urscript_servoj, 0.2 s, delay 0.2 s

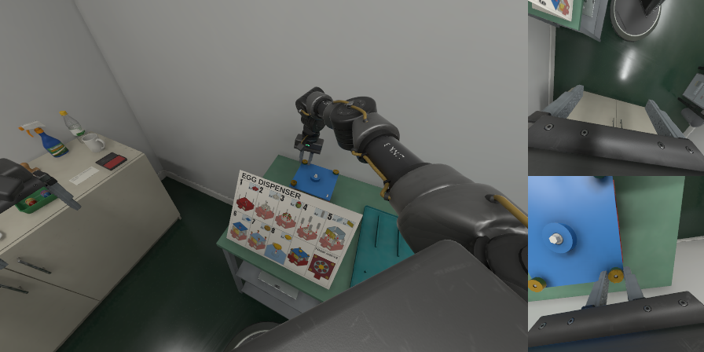R joints 85 24 -116 27 -72 22 141, 654 -447 165, 0 0 -100, 69 72 0, 27. L joints 139 39 -123 124 -69 31 -145, 430 280 439, 0 0 -100, -71 71 0, 110. Torso joints 899. Base. Camera 125 -30 755, 63 -26 -73, -38 -93 0
servoj([1.4832, 0.4259, -2.0190, 0.4714, -1.2622, 0.3895, 2.4628]) # right
rq_move(192) # right
servoj([2.4267, 0.6723, -2.1491, 2.1697, -1.2129, 0.5346, -2.5257]) # left
rq_move(0) # left
set_torso([0.899])
set_base([0.000, 0.000, 0.0000])

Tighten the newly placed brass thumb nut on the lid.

servoj([1.5182, 0.4468, -2.1257, 0.5736, -1.1906, 0.4493, 2.1220]) # right
rq_move(166) # right
set_base([0.000, 0.000, 0.0004])
